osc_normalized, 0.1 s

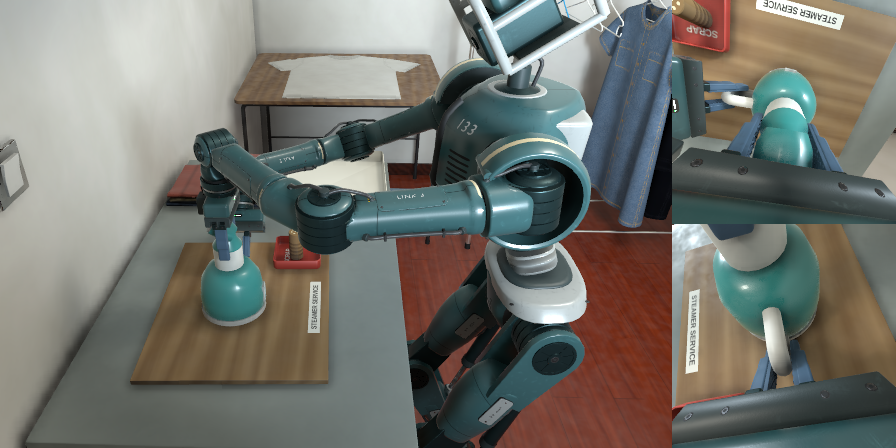R 566 -38 56, -2 61 -79, 100 3 0, 18. L 563 52 167, -1 1 -100, 0 100 1, 57. Base. Camera 324 1004 794, 2 -86 -52, -100 -3 0

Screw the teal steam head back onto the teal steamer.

[0.000, 0.000, 0.000, 0.000, 0.000, 0.000, 1.00, 0.000, 0.000, 0.000, 0.000, 0.000, 0.000, -0.64, 0.000, 0.000, 0.000]
